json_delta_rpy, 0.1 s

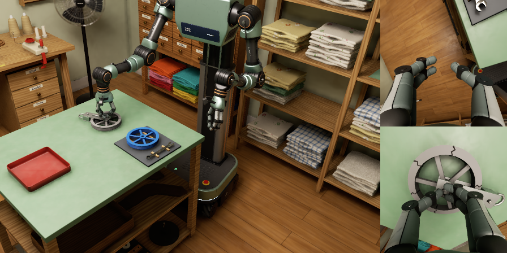R 561 -291 52, 0 -1 -100, 56 -83 1, 1, tips 0 -10 145, 12 8 147, -12 9 146. L 441 272 137, 37 0 -93, -56 -80 -23, 27, tips 0 23 145, 12 -22 147, -12 -22 147. Base. Camera 1717 908 1087, -71 -42 -56, -53 85 4

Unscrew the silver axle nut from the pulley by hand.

{"right": {"position": {"x": -0.5, "y": -0.8, "z": 0.5}, "rotation": {"roll": 0.0, "pitch": -0.1, "yaw": 12.0}, "grip": 0.00}}
